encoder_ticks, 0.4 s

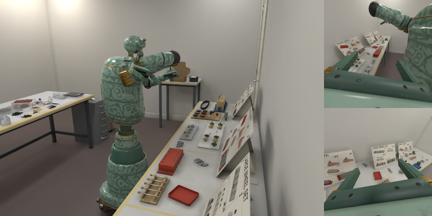R joints 118 8 67 143 -6 -118 102, 204 -626 1270, 53 -80 -29, -72 -61 34, 110. L joints 32 50 -19 125 -69 70 -87, 361 107 1157, -10 -99 -7, -96 11 -25, 110. Torso joints 343. Base. Camera 207 -1778 1469, 4 96 -28, 100 -5 -1
3391,2140,2810,3676,1977,705,3203,110,2410,2613,1831,3466,1258,2843,1056,110,343,0,0,2048

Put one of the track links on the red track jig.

3391,2145,2815,3671,1980,708,3202,110,2416,2610,1825,3467,1253,2839,1063,110,343,-4,62,2082
